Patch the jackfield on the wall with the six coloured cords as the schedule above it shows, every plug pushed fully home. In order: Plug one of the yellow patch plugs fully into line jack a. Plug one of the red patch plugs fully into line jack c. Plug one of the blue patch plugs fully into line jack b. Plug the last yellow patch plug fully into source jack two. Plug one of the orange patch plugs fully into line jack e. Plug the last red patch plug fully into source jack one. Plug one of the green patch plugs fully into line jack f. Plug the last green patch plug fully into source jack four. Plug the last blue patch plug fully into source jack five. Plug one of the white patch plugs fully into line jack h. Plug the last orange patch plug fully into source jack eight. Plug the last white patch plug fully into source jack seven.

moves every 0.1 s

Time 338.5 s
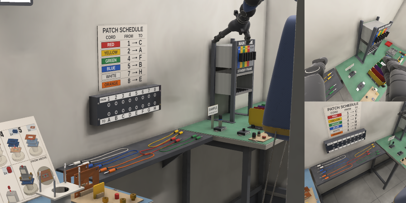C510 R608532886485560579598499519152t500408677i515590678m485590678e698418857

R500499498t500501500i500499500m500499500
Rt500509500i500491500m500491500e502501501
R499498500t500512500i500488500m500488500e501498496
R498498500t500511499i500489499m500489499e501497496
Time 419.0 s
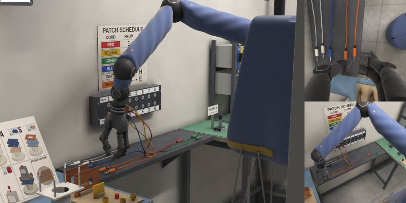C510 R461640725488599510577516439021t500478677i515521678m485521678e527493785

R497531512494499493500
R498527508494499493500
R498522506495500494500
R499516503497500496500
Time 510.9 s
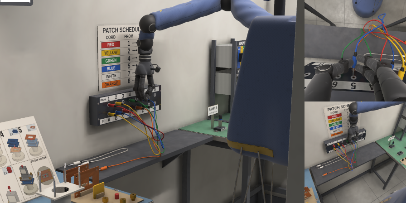C510 R495597822500600500439500421005t500484676i515512677m485510677e596478843

hold
hold
hold
R500499499500498500500
R498499499500496500500
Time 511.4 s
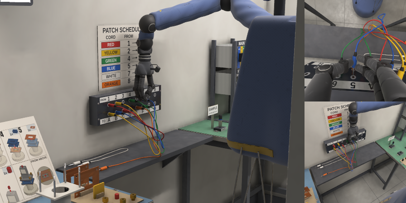C510 R494597822500600500440500420005t500484676i515512677m485510677e596478843

R497499500500496500500
R496498501
R496498502500499500500
R496498502
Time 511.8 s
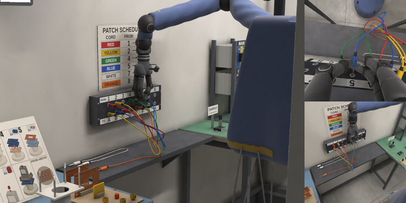C510 R493597823500600500443500418005t500484676i515512677m485510677e595478842

R497499501
R496499501
R496498502
R495498502
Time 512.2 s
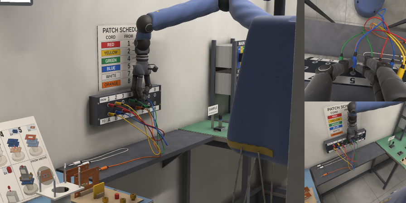C510 R491597825500600500443500418005t500484676i515512677m485510677e594478842

R496498502
R495498502
R494499503
R494499503
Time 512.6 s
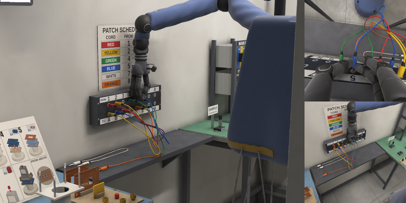C510 R489597826500600500443500418005t500484676i515512677m485510677e592479841

R496498502t500529485i500477488m500476487
hold
hold
R498499499500500500500t500522490i500482492m500482491
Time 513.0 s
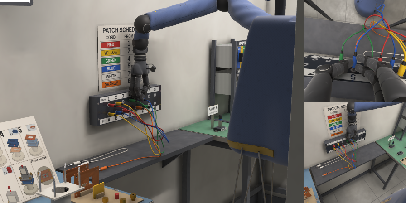C510 R489597826500600500443500418005t500484676i515512677m485510677e592479841

R500498498t500508497i500494497m500494497
R501498498500500500500t500499500i500501500m500501500
R503498497t500498500i500502500m500502500
R503498496t500497500i500503500m500503500
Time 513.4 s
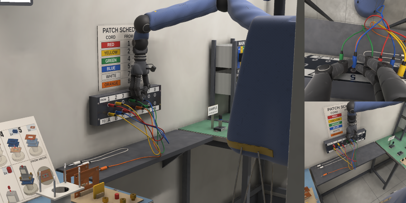C510 R489597826500600499443500418009t500481676i515514678m485512678e592479841

R503499496500501500500t500496500i500504500m500504500
R504500495500502500500t500495500i500506500m500508500
R506500495500503500500t500497500
R506500495501503500500t500501500
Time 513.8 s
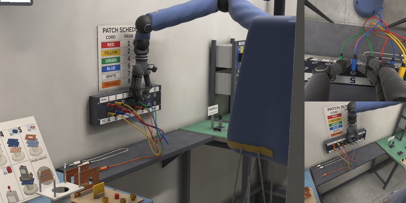C510 R491597824500600499440500420020t500477676i515519678m485519678e594479842

R505500495501502500500t500501500e501500501
R503500495500501500500
hold
hold
